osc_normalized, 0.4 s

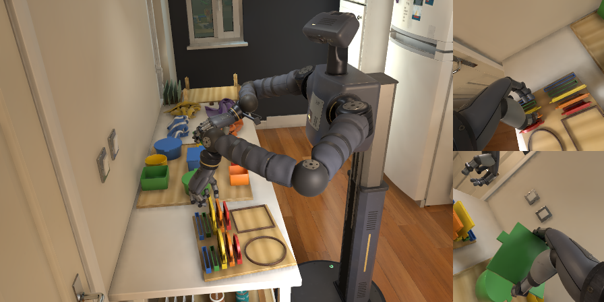R 512 -89 244, 49 -1 -87, 76 49 43, 96, tips 15 -18 120, 21 114 119, 4 111 122, -12 113 119, -28 104 102. L 542 233 199, -35 -12 -93, -92 -14 37, 30, tips 15 -25 125, 24 -69 125, 6 -69 125, -10 -41 66, -22 -39 59. Base. Camera 563 1279 894, -7 -89 -45, -99 11 -5

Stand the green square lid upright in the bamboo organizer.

[0.000, 0.000, 0.000, 0.000, 0.000, 0.000, -1.00, 0.000, 0.000, 0.000, 0.000, 0.000, 0.000, 0.000, 0.000, 0.000, 0.000, 0.000, 0.000, 0.000, 0.000, 0.000, 0.119, -0.445, 0.186, -0.209, 0.376, 0.049, 0.38, 0.000, 0.000, 0.000, 0.000, 0.000, 0.000, 0.000, 0.000, 0.000, 0.000, 0.000, 0.000, 0.000, 0.000, 0.000, 0.000, 0.000, 0.000]
